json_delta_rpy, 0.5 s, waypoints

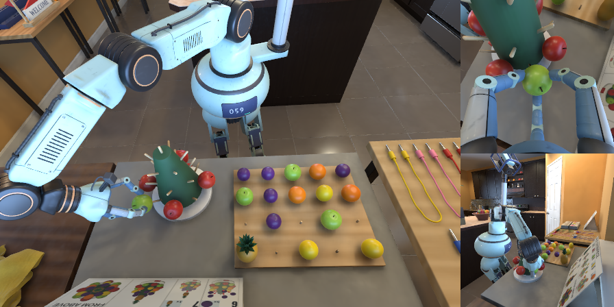R 400 -388 873, -10 62 -78, 91 -26 -32, 45, tips 0 -31 145, 26 14 146, -27 15 146. Base. Camera 721 -167 1426, -60 10 -80, 25 97 -7

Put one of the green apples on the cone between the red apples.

{"arm": {"position": {"x": -3.4, "y": 1.8, "z": -4.6}, "grip": 0.21, "thumb": {"thumb_x": 0.0, "thumb_y": 15.6, "thumb_z": -5.9}, "index": {"index_x": -23.0, "index_y": -10.0, "index_z": -11.0}, "middle": {"middle_x": 22.5, "middle_y": -12.6, "middle_z": -10.5}}, "base": {"forward": 0.0, "left": 0.1, "turn_left": 0.0}}
